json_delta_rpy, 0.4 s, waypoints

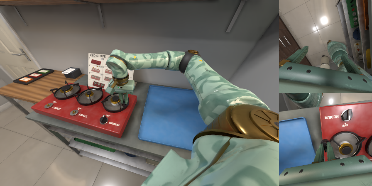R 452 -223 169, 0 0 -100, 74 67 0, 11. L 357 354 283, 0 0 -100, 0 -100 0, 110. Base. Head -41 40. Camera 133 -55 519, 58 -50 -64, -65 -76 0

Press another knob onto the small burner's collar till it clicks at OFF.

{"right": {"position": {"x": 17.3, "y": 63.7, "z": 2.4}, "rotation": {"roll": 0.4, "pitch": -0.4, "yaw": 10.8}, "grip": 0.00}, "left": {"position": {"x": 0.1, "y": 0.3, "z": -0.1}}, "base": {"forward": 0.1, "left": 0.0, "turn_left": 0.0}}
